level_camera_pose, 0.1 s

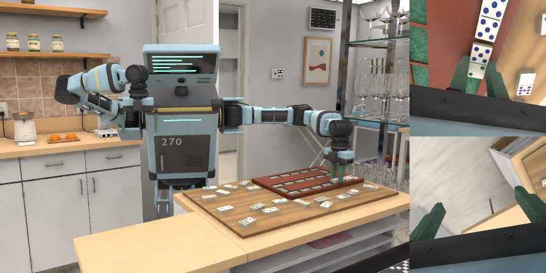R -249 208 1252, 0 100 0, 99 0 11, 110. L 542 426 1320, 0 100 0, 49 0 -87, 26. Base. Camera 470, 0 18 98, 100 1 0
R438552563500600500599500511110 L636606580500600500549500413026 B500500500

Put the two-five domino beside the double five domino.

L636607580500600500549500413015
